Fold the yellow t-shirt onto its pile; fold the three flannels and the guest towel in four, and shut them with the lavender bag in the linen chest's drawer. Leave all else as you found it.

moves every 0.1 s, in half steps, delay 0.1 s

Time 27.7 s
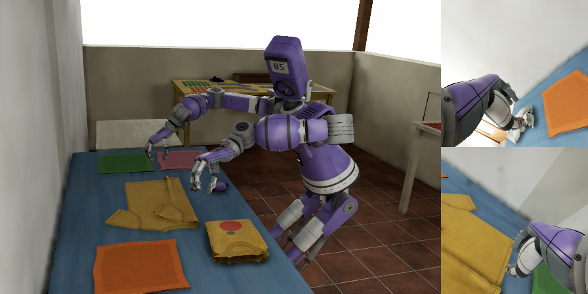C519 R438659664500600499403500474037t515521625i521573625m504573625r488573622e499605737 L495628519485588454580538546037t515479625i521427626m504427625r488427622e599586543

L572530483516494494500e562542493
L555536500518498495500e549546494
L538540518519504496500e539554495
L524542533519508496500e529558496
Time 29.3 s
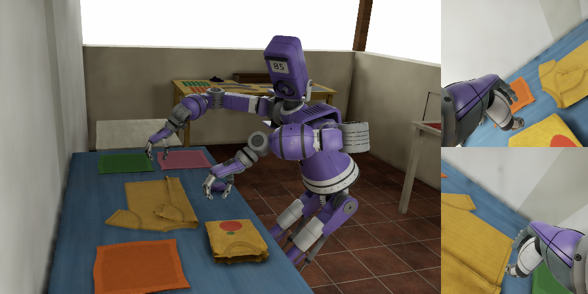C519 R438659665500600499403500474037t515521625i521573625m504573625r488573622e499605737 L501647555484599495596517521037t515479625i521427626m504427625r488427622e604588543

L494498520502508501500
hold
L499500502
hold
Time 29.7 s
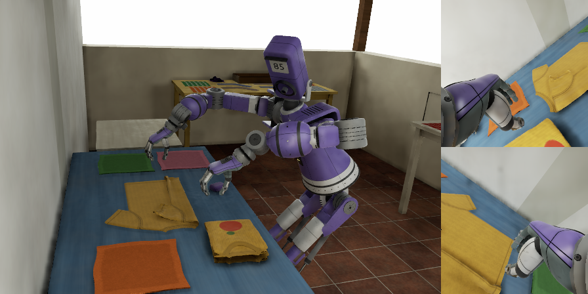C519 R438659664500600499403500474037t515521625i521573625m504573625r488573622e499605737 L500646559483598497597517516037t515479625i521427626m504427625r488427622e603587543

hold
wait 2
L502498494500498500500
L506498484499494502500
L511496473499490502500
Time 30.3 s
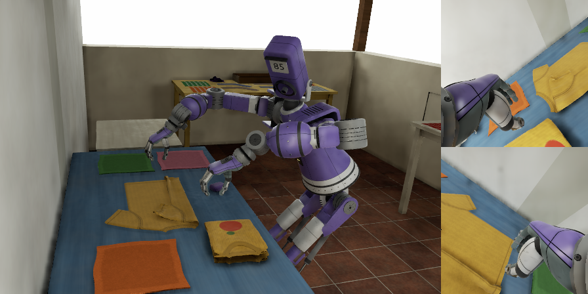C519 R438659665500600499403500474037t515521625i521573625m504573625r488573622e499605737 L500646557482598497597518518037t515479625i521427626m504427625r488427622e604588543

L514496464499488502500e521518497
L516498458501486503500e526522498
L517500453502484501500
L518504454503482502500
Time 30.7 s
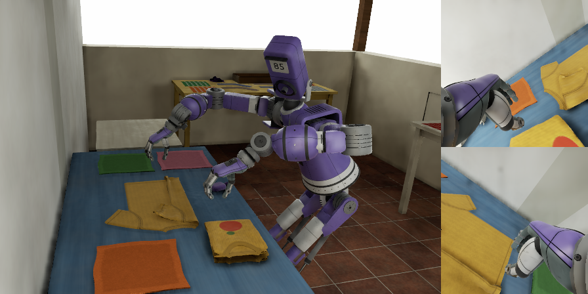C519 R438659665500600499403500474037t515521625i521573625m504573625r488573622e499605737 L503646550481598496595519526037t515479625i521427626m504427625r488427622e608591543

L517508456503482502500
L514514464506484502500
L508518474507486500500e507560497
L497520486507488500500e496572495
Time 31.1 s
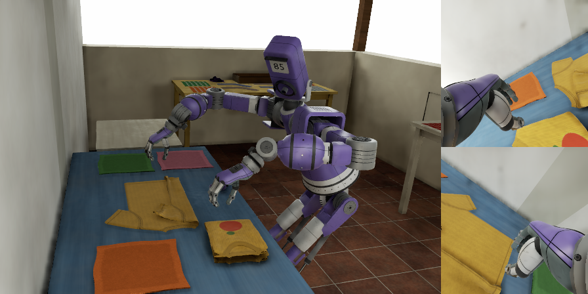C519 R438659664500600499403500474037t515521625i521573625m504573625r488573622e499605737 L506647541480598497590519539037t515479625i521427626m504427625r488427622e612602542

L487522498508492498500e485572497
L478522512508496498500e467568499
L467516524507500497500e458564501
L458514537505504496500e446556502
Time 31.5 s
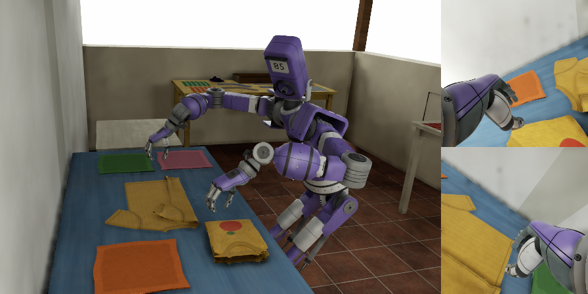C519 R438659664500600499403500474037t515521625i521573625m504573625r488573622e499605737 L502653543482598503588515544037t515479625i521427626m504427625r488427622e607620541

L450502543502508497500e436540503
L447496551499510497500e432532505
L446488556497512498500e431522507
L450480558496512499500e428514510
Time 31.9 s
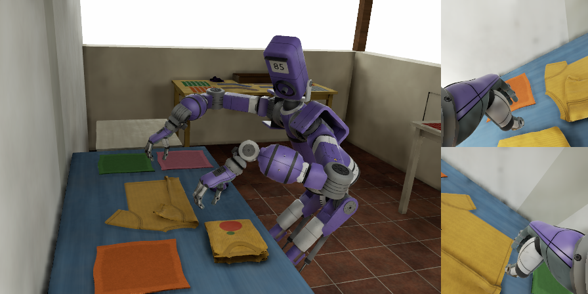C519 R438659664500600499403500474037t515521625i521573625m504573625r488573622e499605737 L491652553484599504592513538037t515479625i521427626m504427625r488427622e592627543

L455476554494512498500e433504511
L461476548492510497500e441496509
L465476542491510499500e445494511
L470478538491510499500e456492509
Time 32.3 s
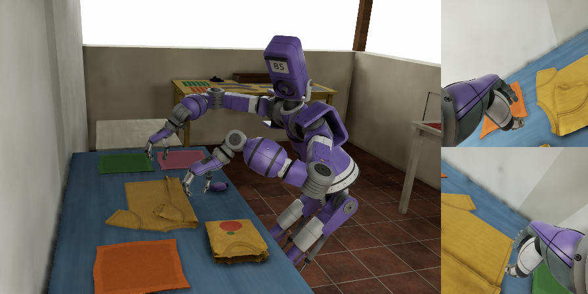C519 R438659665500600499403500474037t515521625i521573625m504573625r488573622e499605737 L483647564486599500595513530037t515479625i521427626m504427625r488427622e579627545

L478482529494508498500e467488507
L487486520496504499500
L492490512497502501500
hold
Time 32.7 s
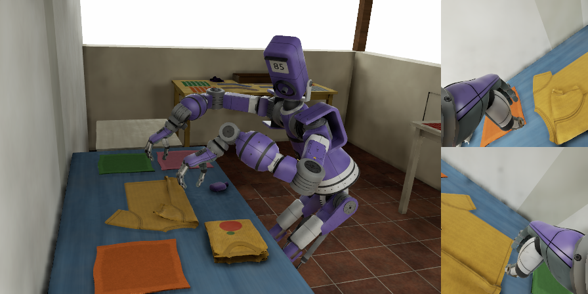C519 R438659664500600499403500474037t515521625i521573625m504573625r488573622e499605737 L479644568487599497596514525037t515479625i521427626m504427625r488427622e574625546

hold
hold
B504500500
B516500499
B532500499
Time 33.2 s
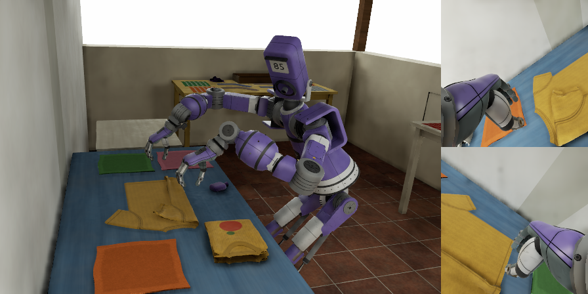C519 R437658664500600499403500474037t515521625i521573625m504573625r488573622e497605737 L478643568486599496596515525037t515479625i521427626m504427625r488427622e571625546

B546500499
B551500499
B549500498
B537500499
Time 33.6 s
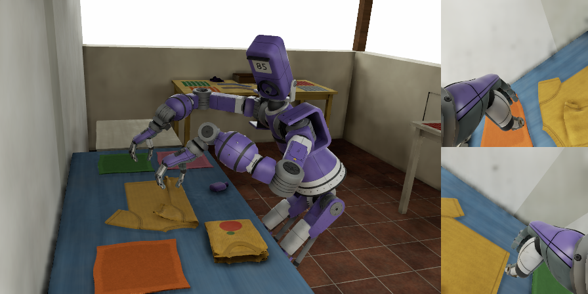C519 R419659660500600499403500475037t515521625i521573625m504573625r488573622e483605733 L459644563487599497596514525037t515479625i521427626m504427625r488427622e556625542

B521500499
hold
hold
hold
